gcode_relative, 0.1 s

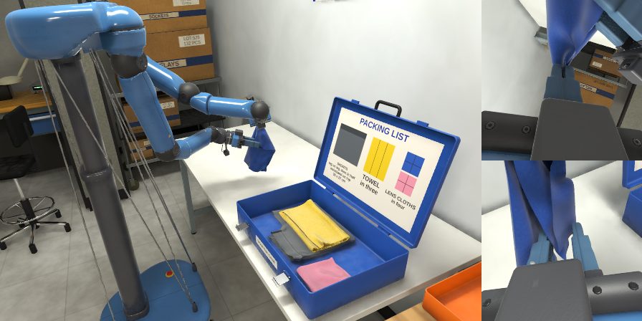R 597 -23 228, 90 -33 -30, -34 -94 1, 26. L 607 -38 335, 33 79 -52, -95 27 -19, 2. Base. Camera -2 -1373 850, 32 84 -43, 92 -38 -7

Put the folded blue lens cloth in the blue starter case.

T1 G91 G1 X0.3 Y0.9 Z-0.3 A0.5 B0.0 C0.0 S18.4
T2 G91 G1 X0.0 Y0.0 Z0.0 A0.0 B0.0 C0.0 S3.6
